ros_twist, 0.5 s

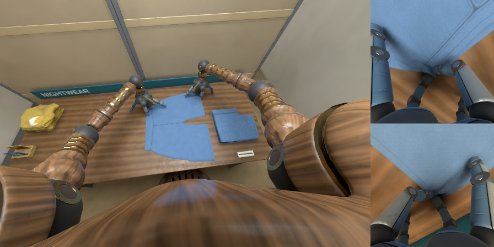R 784 -250 16, -3 0 -100, 100 0 -3, 0, tips 0 -9 175, 120 0 176, 0 11 175, -115 0 177. L 708 200 15, -6 0 -100, -100 0 6, 5, tips 0 16 173, 140 0 163, 0 -9 171, -139 0 164. Base. Camera 100 -10 871, 44 -7 -89, -16 -99 0

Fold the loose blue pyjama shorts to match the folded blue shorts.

right_twist: {linear: {x: 0.000, y: 0.000, z: 0.000}, angular: {x: 0.00, y: 0.00, z: 0.00}}
right_gripper: {position: 0.000}
right_thumb: {thumb_x: 0.000, thumb_y: 0.000, thumb_z: 0.000}
right_index: {index_x: 0.000, index_y: 0.000, index_z: 0.000}
right_middle: {middle_x: 0.000, middle_y: 0.000, middle_z: 0.000}
right_ring: {ring_x: 0.000, ring_y: 0.000, ring_z: 0.000}
left_twist: {linear: {x: -0.008, y: 0.000, z: 0.000}, angular: {x: 0.00, y: 0.03, z: 0.00}}
left_gripper: {position: 0.000}
left_thumb: {thumb_x: 0.000, thumb_y: -0.017, thumb_z: -0.009}
left_index: {index_x: -0.025, index_y: 0.000, index_z: 0.016}
left_middle: {middle_x: 0.000, middle_y: 0.018, middle_z: -0.012}
left_ring: {ring_x: 0.026, ring_y: 0.000, ring_z: 0.016}
cmd_vel: {linear: {x: 0.000, y: 0.000}, angular: {z: 0.000}}
